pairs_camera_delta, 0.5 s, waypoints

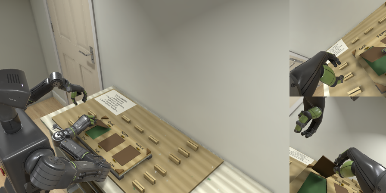R -294 146 1522, 55 13 82, 44 -88 -15, 0, tips 15 39 124, 24 53 125, 6 52 126, -10 43 56, -22 42 51. L -393 31 1616, 2 82 58, -75 39 -54, 36, tips 15 -21 124, 24 -73 125, 6 -72 125, -10 -41 66, -21 -39 60. Base. Camera 1977, -2 -82 -57

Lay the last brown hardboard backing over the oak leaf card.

R: position x=+5 y=+13 z=+4 rotation rx=+0.3 ry=+0.8 rz=-0.8 thumb thumb_x=+1 thumb_y=+11 thumb_z=-4 index index_x=-1 index_y=-5 index_z=-2 middle middle_x=+0 middle_y=-6 middle_z=-3 ring ring_x=+1 ring_y=-1 ring_z=+1 little little_x=+0 little_y=+0 little_z=+0 | L: position x=+0 y=+0 z=-1 rotation rx=+0.1 ry=+0.0 rz=+0.0 grip=+1 thumb thumb_x=+0 thumb_y=+0 thumb_z=+0 index index_x=+0 index_y=+0 index_z=+0 middle middle_x=+0 middle_y=+1 middle_z=+0 ring ring_x=+0 ring_y=+0 ring_z=+0 little little_x=+0 little_y=+0 little_z=+0 | base forward=+0 left=+0 turn_left=+0.0
